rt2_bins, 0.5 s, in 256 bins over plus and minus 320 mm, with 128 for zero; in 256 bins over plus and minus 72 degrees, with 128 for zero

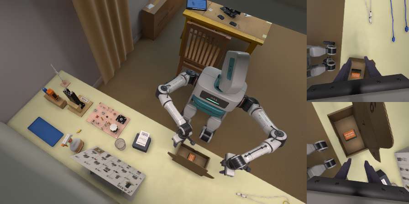R 520 -75 914, 9 1 -100, 87 -49 8, 53. L 524 251 936, -3 -1 -100, 96 29 -3, 52. Base. Camera 925 -66 2233, -41 -23 -89, -51 86 1

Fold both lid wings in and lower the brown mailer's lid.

0 157 111 139 129 139 175 150 154 126 130 128 129 103 152 128 128 128
